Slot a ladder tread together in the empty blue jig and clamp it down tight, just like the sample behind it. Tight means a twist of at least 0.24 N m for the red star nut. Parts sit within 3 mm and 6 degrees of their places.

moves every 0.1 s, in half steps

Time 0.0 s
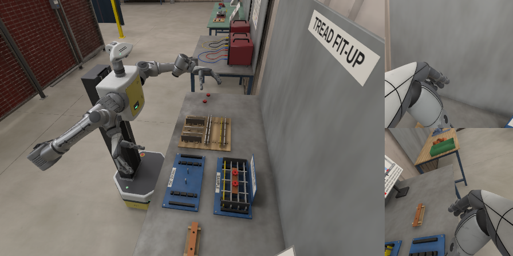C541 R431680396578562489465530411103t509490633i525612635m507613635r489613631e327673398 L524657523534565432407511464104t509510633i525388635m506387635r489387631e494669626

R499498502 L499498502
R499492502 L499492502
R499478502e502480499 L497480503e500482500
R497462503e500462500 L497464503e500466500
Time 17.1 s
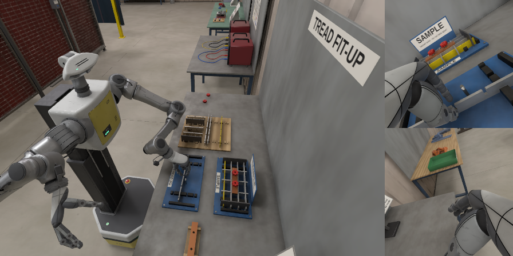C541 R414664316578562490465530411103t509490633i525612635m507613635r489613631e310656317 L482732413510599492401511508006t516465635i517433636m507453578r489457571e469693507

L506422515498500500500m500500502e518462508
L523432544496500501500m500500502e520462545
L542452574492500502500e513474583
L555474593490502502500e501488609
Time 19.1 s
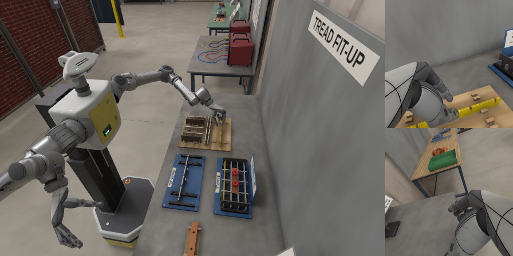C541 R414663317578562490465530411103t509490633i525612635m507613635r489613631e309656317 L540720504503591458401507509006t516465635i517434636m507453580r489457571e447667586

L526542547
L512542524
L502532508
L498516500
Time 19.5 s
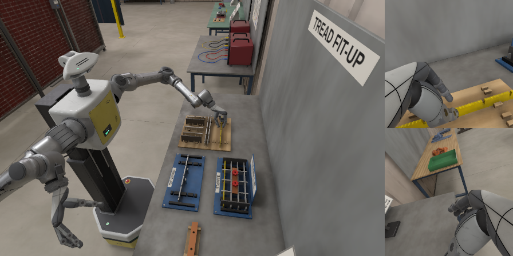C541 R414663317578562490465530411103t509490633i525612635m507613635r489613631e309656317 L543728508503590457401507509006t516465635i517434636m507453580r489457571e446670586

hold
L498498500498500500500
hold
hold
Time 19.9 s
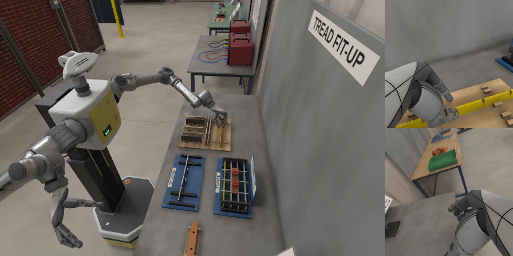C541 R414663317578562490465530411103t509490633i525612635m507613635r489613631e309656317 L543729508502590457401507509006t516465635i517434636m507453580r489457571e446671586

L500506498
L503514495
L501522498
L500526500t500497500i500502500
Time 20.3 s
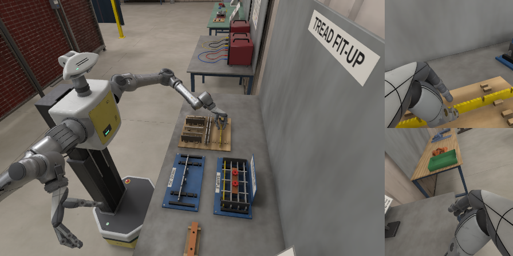C541 R414663317578562490465530411103t509490633i525612635m507613635r489613631e309656317 L544733507502590457401507509006t516465635i517434636m507453580r489457571e447673584

L499524502t501494500i500505500
L498518500t501494500i500505500
L498510500t501494500i501506500
Lt501495500i501506500
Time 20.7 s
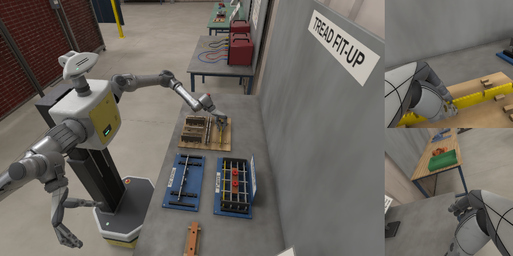C541 R414663317578562490465530411103t509490633i525612635m507613635r489613631e309656317 L544736507502590457401507509000t517458635i517440636m507453580r489457571e447676584

Lt500500499i501506500
Lt501492497i501508497
Lt502479491i503519491m500500497r500500497
Lt504467485i506528484
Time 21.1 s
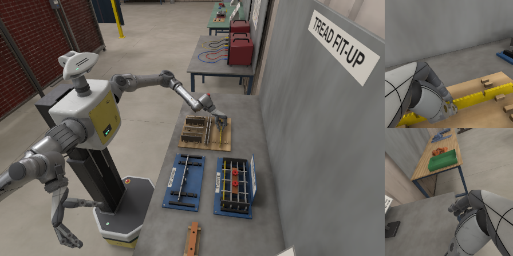C541 R414663317578562490465530411103t509490633i525612635m507613635r489613631e309656317 L544736507502590457401507509000t517457634i518443635m507453578r489456569e447676584

L498496500t504466484i506530483m500500496r500500497
L498484500t504467484m500500497r500500497
L498470500t504468484m500500497r500500497
L496444499t504469484m500500497r500500497e504462509
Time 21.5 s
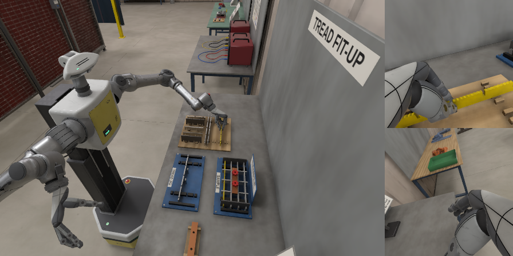C541 R414663317578562490465530411103t509490633i525612635m507613635r489613631e309656317 L544733507502590457401507509000t517456634i518442635m507453574r489456565e447674584

L490424492t504469484m500500497r500499497
L473426468t504469484i506531483m500500497r500499497
L454448440t504469485m500500497r500499497
L441472422t504469485m500500497r500499498
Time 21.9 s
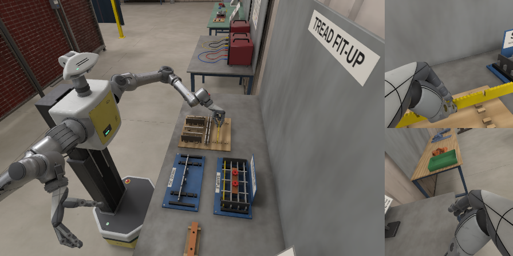C541 R414663317578562490465530411103t509490633i525612635m507613635r489613631e309657317 L537720499503590457401507509000t518456634i518442635m507453570r489455562e447669586

L437488415t503469485m500499498
L435498415t504469484m500499498r500498499
L435498415t504469484e516532473
L435496415t504469484e520532466
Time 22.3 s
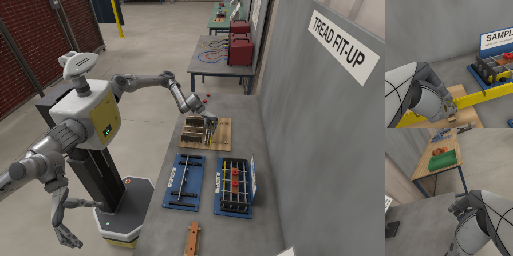C541 R414663317578562490465530411103t509490633i525612635m507613635r489613631e309656317 L523719480503590457401507509000t518456634i518442635m507452568r489453560e449676582

L435496415t504469485e523534461
L435498415t504469485e524536457
L435498415t504469485e526536450
L435496415t504469485
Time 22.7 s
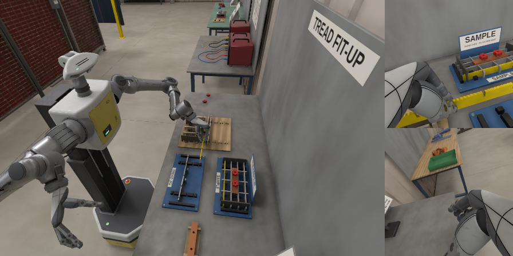C541 R414663317578562490465530411103t509490633i525612635m507613635r489613631e309656317 L509720462503590457401507509000t518456634i518442635m507452568r489453560e453684572

L436498417t504469485
L436496417t504469485
L435496415t504469484e528532425
L436496417t504469484e529528418
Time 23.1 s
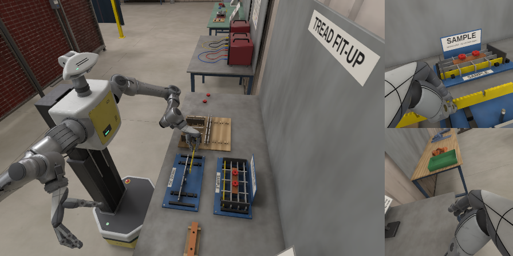C541 R414663316578562490465530411103t509490633i525612635m507613635r489613631e309656317 L495719444503590457401507509000t518456634i518442635m507452568r489453560e459693558

L436498417t504469485e525528411
L436498417t504469485e520530408
L436496417t503469485e517526405
L438502419t504469485e511526404
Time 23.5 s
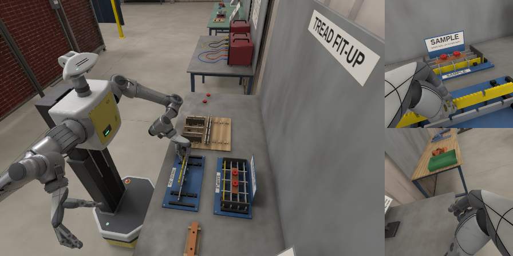C541 R414664316578562490465530411103t509490633i525612635m507613635r489613631e309656317 L481720426503590457401507509000t518456634i518442635m507452568r489453560e463699538

L442510426t504469485e502524413
L455522445t504469485
L471532468t504469485
L484534487t504469484
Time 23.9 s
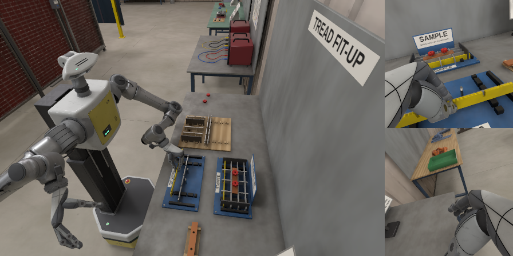C541 R414664316578562490465530411103t509490633i525612635m507613635r489613631e309656317 L473726415503590457401507509000t518456634i518442635m507452568r489453560e461705524

L494526500t504469484
L499514502t503469485
Lt503469485
Lt503469485
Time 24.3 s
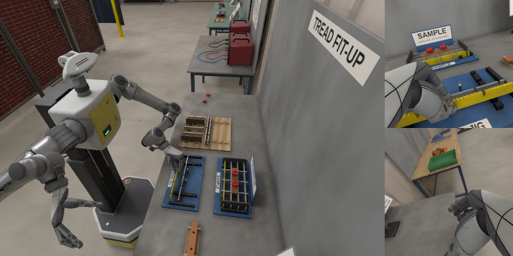C541 R414664316578562490465530411103t509490633i525612635m507613635r489613631e309656317 L473729415502590457401507509000t518456634i518442635m507452568r489453560e460707524

Lt503469485
Lt503469485
L499500502500500498500t503469485
L497502503501500496500t503469485
L497504503t503469484
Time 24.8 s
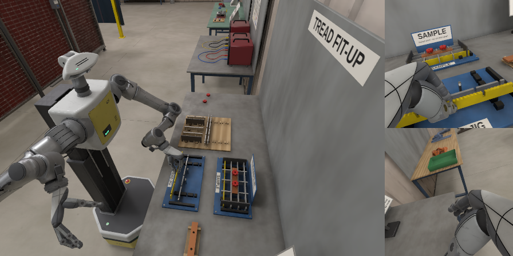C541 R414664316578562490465530411103t509490633i525612635m507613635r489613631e309656317 L473729415504590457401508509000t518456634i518442635m507452568r489453560e459707524

L499508502t503469484
L499508502t503469485e500500502
L499508502t503469485e500500502
L499508502t503469485e498502500
